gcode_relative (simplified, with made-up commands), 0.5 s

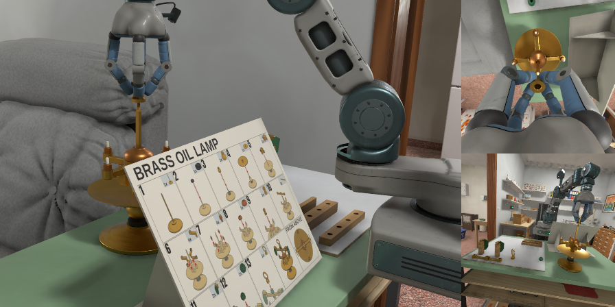R 620 225 317, 1 0 -100, -65 76 -1, 14, tips 0 -17 157, 15 0 157, 0 16 157, -18 0 157. Base. Camera -136 1074 498, 52 -81 -26, -84 -55 4

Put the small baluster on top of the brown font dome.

G91 G1 X0.1 Y0.0 Z-12.3 A0.0 B0.0 C0.0 S0.0
